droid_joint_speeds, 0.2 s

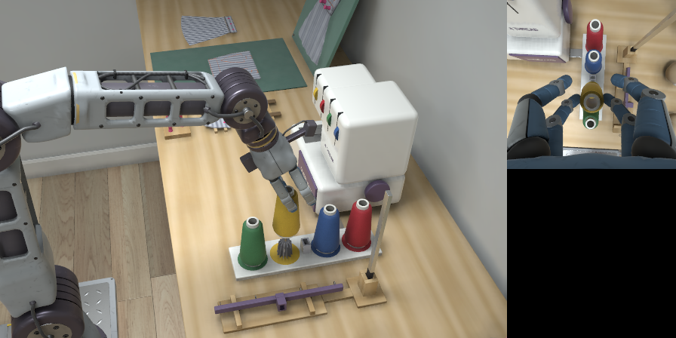R joints -7 -4 107 -1 54 93, 800 52 188, 41 3 -91, 7 -100 0, 57, tips 18 -36 147, 18 37 146, -18 25 151, -18 -25 151. Torso joints 151. Camera 560 -707 944, 16 73 -66, 98 -21 -1

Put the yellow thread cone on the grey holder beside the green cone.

[0.00, 0.03, 0.20, 0.00, -0.23, 0.01, 0.55, 0.000, 0.000, 0.000, 0.000, 0.000, 0.000, 0.000, 0.000, 0.000, 0.000, 0.000, 0.000, 0.000]
